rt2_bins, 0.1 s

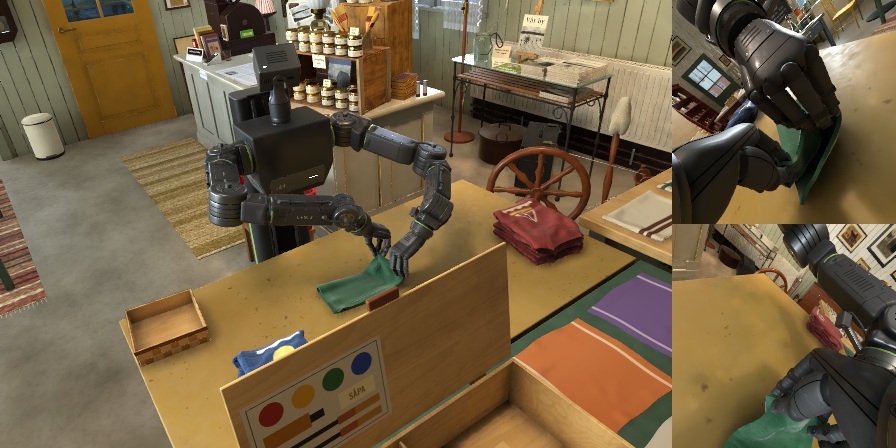R 473 62 71, 0 3 -100, 7 100 3, 0, tips 11 31 105, 18 42 106, 2 44 108, -10 39 102, -23 40 92. L 558 74 49, 0 -12 -99, -2 99 -12, 0, tips 13 -37 104, 19 -47 106, 3 -45 104, -11 -42 103, -25 -43 92. Base. Camera 1469 -597 888, -76 40 -52, 51 86 -8

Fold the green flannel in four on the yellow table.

0 128 128 128 128 128 128 255 128 128 128 128 128 128 128 128 128 128 128 128 128 128 128 128 129 129 127 128 128 132 128 138 128 128 120 127 128 124 128 128 122 127 129 124 127 128 128 128
